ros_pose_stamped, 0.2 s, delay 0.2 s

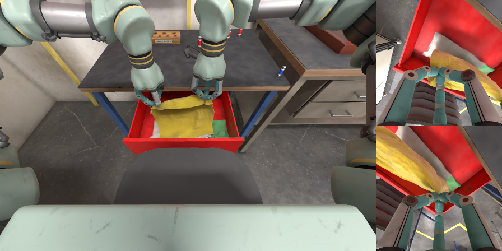R 452 -68 866, 0 0 -100, 26 -97 0, 3, tips 0 -10 145, 7 3 143, -9 5 144. L 437 113 844, -1 0 -100, 87 -50 -1, 0, tips 0 8 144, 8 -6 144, -6 -1 142. Base. Head 0 55. Camera 106 -8 1185, 56 0 -83, 0 -100 -1
right_pose: {position: {x: 0.4517, y: -0.0683, z: 0.8656}, orientation: {x: -0.991, y: -0.132, z: 0.000, w: 0.000}}
right_gripper: {position: 0.0027}
right_thumb: {thumb_x: 0.0000, thumb_y: -0.0099, thumb_z: 0.1449}
right_index: {index_x: 0.0071, index_y: 0.0034, index_z: 0.1433}
right_middle: {middle_x: -0.0090, middle_y: 0.0050, middle_z: 0.1439}
left_pose: {position: {x: 0.4370, y: 0.1127, z: 0.8439}, orientation: {x: -0.866, y: -0.500, z: 0.002, w: 0.002}}
left_gripper: {position: 0.0005}
left_thumb: {thumb_x: 0.0000, thumb_y: 0.0083, thumb_z: 0.1437}
left_index: {index_x: 0.0081, index_y: -0.0063, index_z: 0.1436}
left_middle: {middle_x: -0.0061, middle_y: -0.0006, middle_z: 0.1421}
base: {forward: 0.0000, left: 0.0000, turn_left: 0.000}
head: {pan: -0.002, tilt: 0.961}

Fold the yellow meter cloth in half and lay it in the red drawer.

right_pose: {position: {x: 0.4610, y: -0.0674, z: 0.8581}, orientation: {x: -0.991, y: -0.133, z: -0.018, w: -0.001}}
right_gripper: {position: 0.0000}
right_thumb: {thumb_x: 0.0000, thumb_y: -0.0002, thumb_z: 0.1398}
right_index: {index_x: -0.0025, index_y: -0.0016, index_z: 0.1378}
right_middle: {middle_x: 0.0029, middle_y: -0.0012, middle_z: 0.1368}
left_pose: {position: {x: 0.4455, y: 0.1126, z: 0.8365}, orientation: {x: -0.866, y: -0.500, z: -0.018, w: -0.009}}
left_gripper: {position: 0.0000}
left_thumb: {thumb_x: 0.0000, thumb_y: 0.0010, thumb_z: 0.1397}
left_index: {index_x: -0.0020, index_y: 0.0007, index_z: 0.1372}
left_middle: {middle_x: 0.0028, middle_y: 0.0016, middle_z: 0.1375}
base: {forward: -0.0001, left: -0.0001, turn_left: 0.001}
